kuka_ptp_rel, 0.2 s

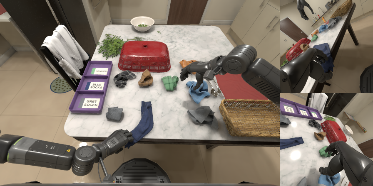R joints 52 60 -48 113 69 -67 11, 463 -231 208, 0 0 -100, 82 57 0, 57, tips 15 11 124, 21 82 125, 4 83 125, -13 83 122, -27 85 109. L joints 47 52 -113 131 -27 -47 80, 235 69 8, 17 -19 -97, -66 71 -25, 44, tips 15 -18 124, 21 -77 125, 4 -76 125, -13 -77 122, -28 -79 110. Torso joints 321. Base. Head 0 52. Camera 76 0 644, 60 0 -80, 0 -100 0

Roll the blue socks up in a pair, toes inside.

R: GRIP(56.1)
L: PTP_REL {A1 -6.52, A2 1.89, A3 2.56, A4 -3.75, A5 -18.42, A6 3.88, A7 11.38}
L: GRIP(45.3)
L: SET_middle({middle_x 0.1, middle_y -0.9, middle_z 0.8})
